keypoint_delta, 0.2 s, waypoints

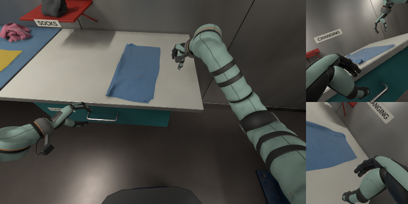R 110 356 478, -5 98 17, -28 -17 94, 49, tips 12 8 105, 18 70 105, 3 71 105. L -248 437 245, 53 79 30, -21 47 -86, 36, tips 13 -15 105, 18 -63 105, 4 -64 105. Base. Head -3 42. Camera 1286, 1 81 59, 100 -1 0

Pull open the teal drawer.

R500500500501501495499499504t500500500i500500500m500499500 L473590509520482527508478517t500500500i500501500m500500500 B500500501 E495505
